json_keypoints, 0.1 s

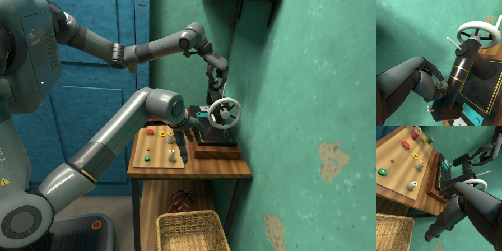R 520 -124 135, 30 -16 -94, 49 87 1, 96, tips 17 -13 122, 29 106 123, 6 107 125, -18 107 121. L 705 153 253, 21 15 -97, -79 61 -8, 10, tips 16 -27 124, 25 -63 125, 6 -44 67, -13 -42 60. Base. Camera 332 -662 548, 26 82 -50, 96 -25 10
{"right": {"points": [483.0, -104.8, 247.1, 491.0, -174.9, 134.1, 548.1, -74.0, 135.0], "thumb": [16.9, -12.7, 121.9], "index": [29.1, 106.0, 123.5], "middle": [5.6, 107.0, 124.6], "ring": [-18.0, 106.8, 121.1]}, "left": {"points": [679.3, 134.5, 368.3, 692.8, 162.0, 251.3, 716.7, 143.7, 253.7], "thumb": [15.8, -26.7, 123.8], "index": [24.9, -62.8, 125.3], "middle": [5.6, -44.0, 67.3], "ring": [-13.4, -41.6, 59.9]}, "base": [0.0, 0.0, 0.000]}

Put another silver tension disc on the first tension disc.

{"right": {"points": [482.9, -104.9, 247.2, 490.9, -175.0, 134.1, 548.0, -74.1, 135.1], "thumb": [16.8, -12.7, 121.9], "index": [29.1, 105.9, 123.5]}, "left": {"points": [679.3, 134.5, 367.6, 692.6, 162.3, 250.6, 717.2, 143.4, 253.0], "thumb": [16.0, -25.9, 123.8], "index": [24.9, -63.8, 125.3], "middle": [5.6, -44.0, 67.2], "ring": [-13.4, -41.6, 60.2]}}
